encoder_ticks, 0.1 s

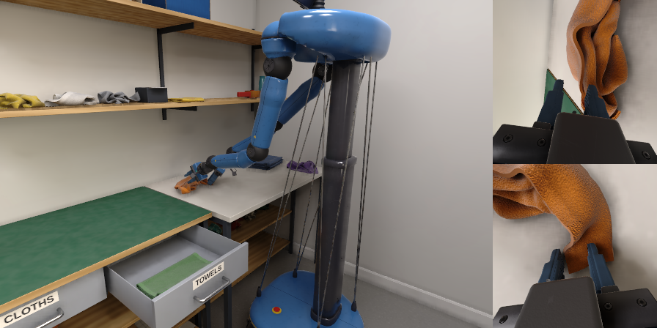R joints -18 37 22 34 -29 -52, 653 39 821, 44 43 -79, 70 -71 0, 35. L joints -4 9 68 -18 -21 -69, 660 197 878, 84 5 -55, -55 -3 -84, 32. Torso joints 796. Base. Camera -585 1248 1383, 60 -76 -25, -78 -62 1
1838,2466,2304,2435,1724,1460,35,1999,2152,2820,1845,1806,1258,32,796,0,0,2048

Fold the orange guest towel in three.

1837,2473,2286,2447,1734,1446,31,2000,2153,2818,1845,1807,1258,32,796,0,0,2048
